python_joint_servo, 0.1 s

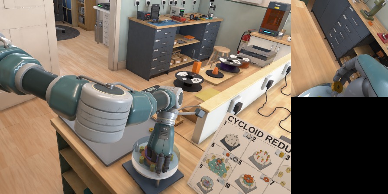R joints 89 77 -107 91 -104 107 -21, 382 -513 122, 0 0 -100, -82 -58 0, 17, tips 14 30 124, 23 61 125, 6 63 125, -10 40 59, -21 40 53. Torso joints 775. Base. Camera -46 -775 659, 65 56 -51, 70 -70 12
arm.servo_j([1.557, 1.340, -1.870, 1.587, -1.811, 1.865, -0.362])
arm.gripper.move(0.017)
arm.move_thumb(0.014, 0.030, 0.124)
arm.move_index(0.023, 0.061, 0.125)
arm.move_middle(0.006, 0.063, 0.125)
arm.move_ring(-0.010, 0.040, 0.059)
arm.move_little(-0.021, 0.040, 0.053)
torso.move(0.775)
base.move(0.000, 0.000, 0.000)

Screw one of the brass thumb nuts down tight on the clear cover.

arm.servo_j([1.574, 1.279, -1.894, 1.361, -1.523, 1.906, -0.029])
arm.gripper.move(0.002)
arm.move_thumb(0.018, 0.050, 0.117)
arm.move_index(0.022, 0.052, 0.122)
arm.move_middle(0.005, 0.053, 0.121)
arm.move_ring(-0.010, 0.041, 0.057)
arm.move_little(-0.021, 0.041, 0.051)
torso.move(0.773)
